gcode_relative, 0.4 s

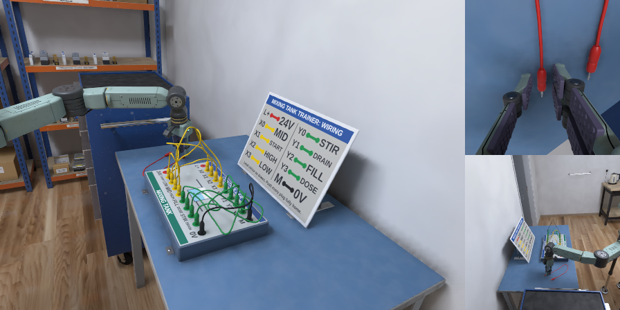R 898 -72 34, 19 10 -98, -17 98 7, 25. Base. Camera 195 -956 560, 68 59 -43, 68 -73 6

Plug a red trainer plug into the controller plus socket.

G91 G1 X-0.2 Y0.5 Z-12.3 A0.0 B0.3 C0.2 S0.4
